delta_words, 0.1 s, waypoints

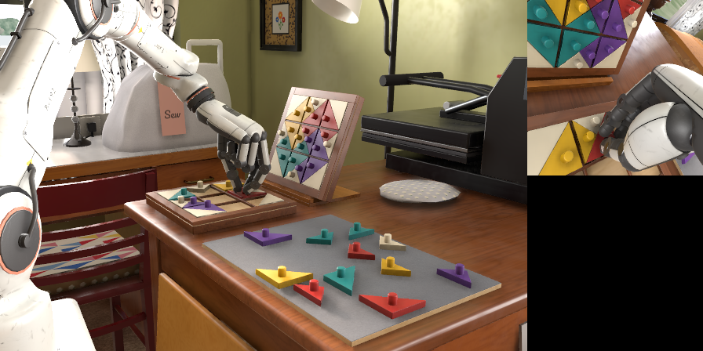R -46 319 1190, 2 100 -1, 97 -2 -25, 1, tips 22 54 177, 34 74 178, 9 79 178, -14 61 79, -31 60 72. Camera 371, 0 24 97, 100 0 0

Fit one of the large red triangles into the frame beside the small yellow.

R up 3 tipaway 0 open 6t500496500i500503500m500502500r500500500l501499501
